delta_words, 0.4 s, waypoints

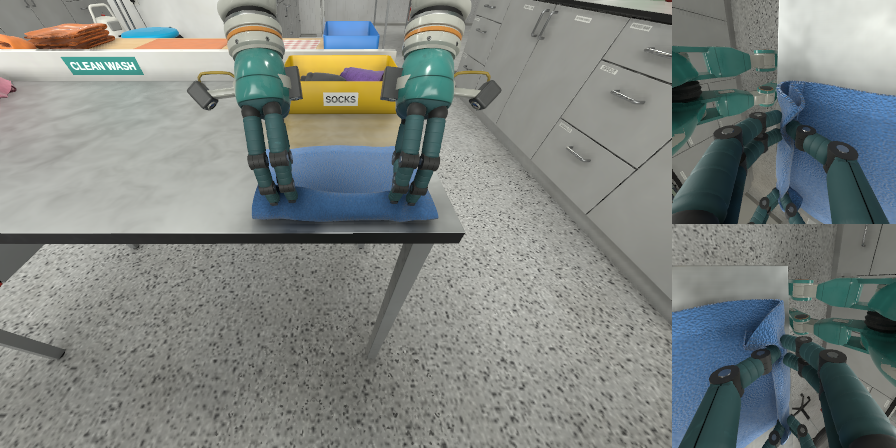R 87 194 234, -10 86 -51, 0 -51 -86, 0, tips 0 -12 147, 12 4 148, -12 5 147. L -69 194 236, 12 85 -51, 0 51 86, 2, tips 0 10 146, 12 -10 148, -12 -8 148. Base. Head 0 48. Camera 1036, 0 74 67, 100 0 0

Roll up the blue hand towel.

R down 8 away 15 tipnear 8t500515494i500489494m500490495 L down 10 away 18 tipnear 8 close 2t500486494i500513495m500512495 B500500500 E500500
